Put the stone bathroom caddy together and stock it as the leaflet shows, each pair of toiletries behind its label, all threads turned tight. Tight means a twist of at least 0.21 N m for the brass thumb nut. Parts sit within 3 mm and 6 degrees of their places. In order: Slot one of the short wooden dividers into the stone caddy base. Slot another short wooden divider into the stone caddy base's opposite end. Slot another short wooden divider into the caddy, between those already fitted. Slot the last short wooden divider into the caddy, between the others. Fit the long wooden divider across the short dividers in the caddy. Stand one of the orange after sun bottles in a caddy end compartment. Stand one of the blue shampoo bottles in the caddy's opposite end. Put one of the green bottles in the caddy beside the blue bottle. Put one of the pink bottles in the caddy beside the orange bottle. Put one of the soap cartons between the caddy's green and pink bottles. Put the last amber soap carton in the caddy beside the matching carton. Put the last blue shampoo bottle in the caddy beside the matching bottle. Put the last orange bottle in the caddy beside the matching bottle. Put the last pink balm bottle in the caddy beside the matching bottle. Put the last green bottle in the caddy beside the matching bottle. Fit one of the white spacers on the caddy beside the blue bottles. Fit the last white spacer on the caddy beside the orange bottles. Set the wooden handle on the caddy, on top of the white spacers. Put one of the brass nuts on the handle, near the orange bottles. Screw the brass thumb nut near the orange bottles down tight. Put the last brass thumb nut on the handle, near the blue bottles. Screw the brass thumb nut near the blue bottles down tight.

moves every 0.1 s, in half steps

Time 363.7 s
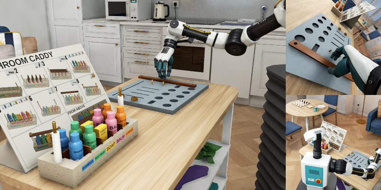C518 R530592603500600500444500417035t515522625i524571625m506572625r490541566l478539559e612548582

hold
R501484492
hold
R501484492
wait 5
R501494492
R501504492
R501510492505498506500
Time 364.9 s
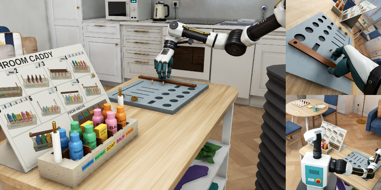C518 R530594603500600500444500417035t515522625i524571625m506572625r490541566l478539559e612548582

R499506493
hold
R500488490
R500482490
Rt500507500i500495500m500495500
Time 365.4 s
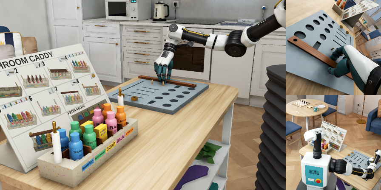C518 R530597603500600500444500417034t515522625i524571625m506572625r490541566l478539559e612549581

hold
Ri500495500m500495500
Rt500505500i500495500m500495500
Rt500505500i500495500m500495500
Rt501500500i500497500m500498500
Rt501505498i499498499m500498499
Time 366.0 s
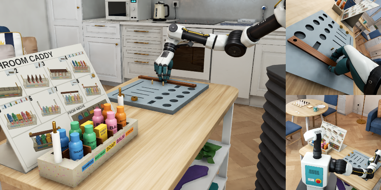C518 R530597603500600500444500417021t515528625i524565626m506565626r490541566l478539559e612549581

Rt501511496i499496498m500496497r500500497l501500498
Rt501516495i499494498m500494497
Rr500500497l501501497
Ri499493498r500500497
Rt501513497l501500498
